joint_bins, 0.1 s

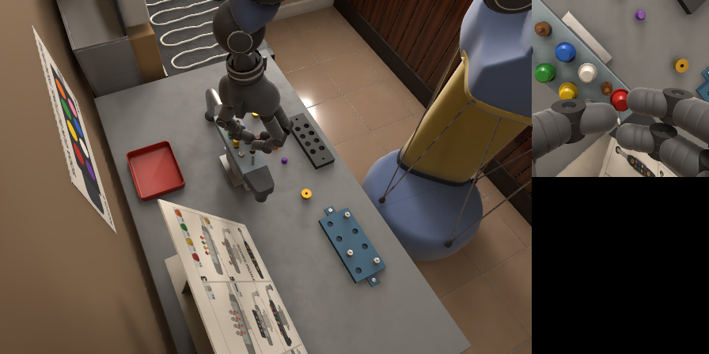R joints -9 118 1 106 -70 31 24, 583 -658 174, 1 14 -99, 1 99 14, 2, tips 0 -14 159, 15 14 161, -15 8 158. Torso joints 579. Base. Camera 992 -527 769, -49 -12 -86, -34 94 6

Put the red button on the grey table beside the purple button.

130 126 125 139 132 123 129 0 128 128 128 128 128 128 128 128 128 129 128 128 128
